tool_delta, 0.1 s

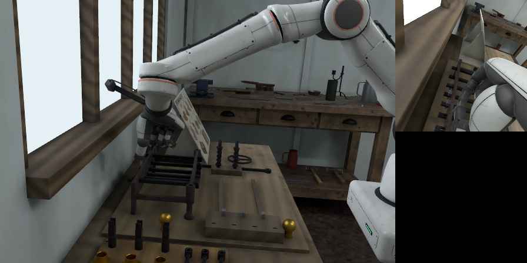R -133 331 945, -25 96 11, 23 -5 97, 0, tips 25 51 154, 26 80 156, 9 65 89, -14 61 79, -31 59 72. Base. Camera 481, 1 26 97, 100 -5 0

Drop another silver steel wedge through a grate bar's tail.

R517504520501503499499t502514494i502487493m500499501r500500500l501500500 B500500500
